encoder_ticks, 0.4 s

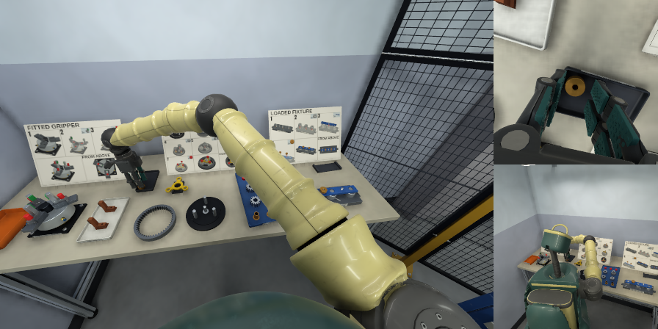R joints 104 -5 55 58 123 69 -22, 876 190 53, -1 0 -100, 96 -28 -1, 38. Torso joints 653. Head -24 40. Camera 128 -35 651, 70 -31 -64, -41 -91 0
3226,1995,2673,2710,3449,2835,1798,38,653,1774,2503

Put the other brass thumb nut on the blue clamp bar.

3214,1993,2669,2708,3441,2824,1801,38,653,1774,2503
